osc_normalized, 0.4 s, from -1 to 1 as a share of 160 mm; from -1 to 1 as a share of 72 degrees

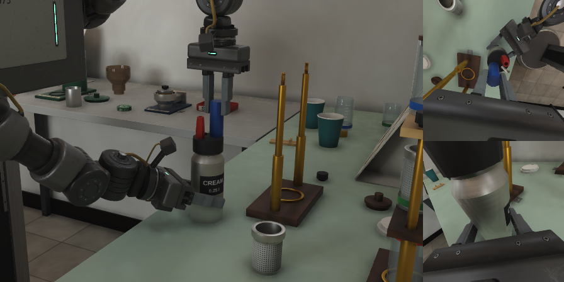R 582 24 46, 56 76 -34, 81 -59 0, 65. L 589 34 227, 0 0 -100, -100 0 0, 25. Camera 1044 -827 454, -46 84 -29, 88 48 2

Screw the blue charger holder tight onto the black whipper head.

[0.000, 0.000, 0.000, 0.000, 0.000, 0.000, -0.01, 0.000, 0.000, 0.000, 0.001, 0.000, -0.154, 1.00]
